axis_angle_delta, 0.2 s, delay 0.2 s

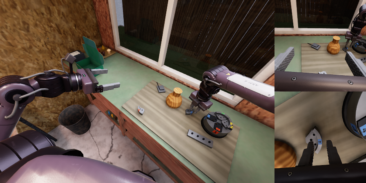R 605 -166 64, 0 0 -100, -66 -75 0, 26. L 421 272 337, 79 -53 -31, -55 -84 4, 110. Base. Camera 129 31 640, 63 25 -74, 37 -93 0

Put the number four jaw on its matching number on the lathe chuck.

right position: 0.1 0.1 -2.2; rotation: -0.11 0.11 0.99 0.5
left position: 0.0 0.0 0.0; rotation: 0.98 -0.21 0.05 0.1
